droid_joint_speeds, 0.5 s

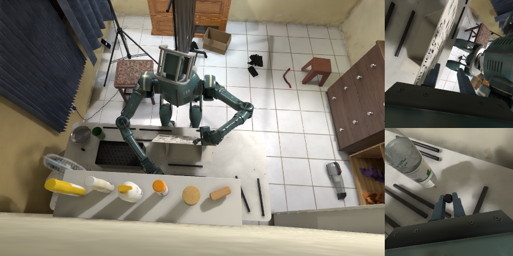R joints 88 23 -102 64 91 -38 3, 684 -81 80, 50 39 -77, 62 -79 1, 18. L joints 116 44 -94 89 141 -101 -21, 400 154 323, -37 -38 -84, -87 -16 46, 42. Torso joints 285. Base. Camera 888 115 1582, -39 0 -92, -5 100 2

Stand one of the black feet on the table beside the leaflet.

[0.35, 0.66, -0.16, 1.02, -0.46, -0.16, 0.74, 1.00, -0.11, 0.09, -0.10, -0.54, -0.34, -0.08, -0.26, 0.62, -0.001, 0.000, 0.000, 0.000]
